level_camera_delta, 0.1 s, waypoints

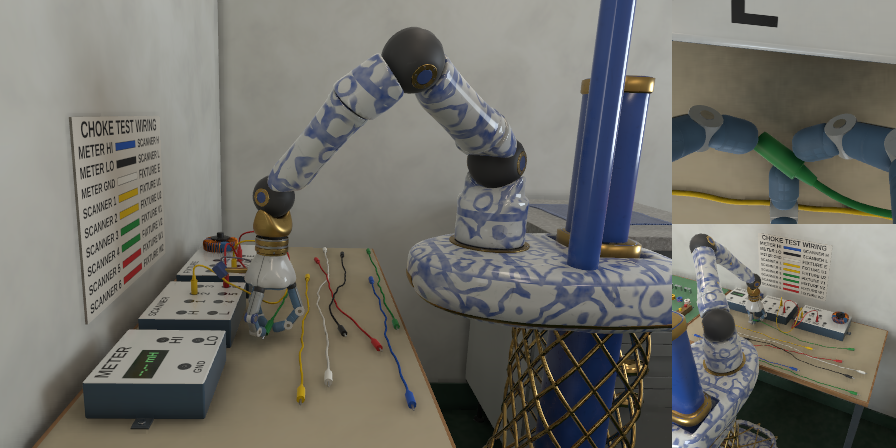R -114 395 877, -3 100 -5, 38 5 92, 20, tips 0 -25 132, 12 7 132, -13 7 132. Base. Camera 1210, 1 21 98, 100 -3 0

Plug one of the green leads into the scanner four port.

R500496500501500499498t500500500i499500499m501500499 B500500500
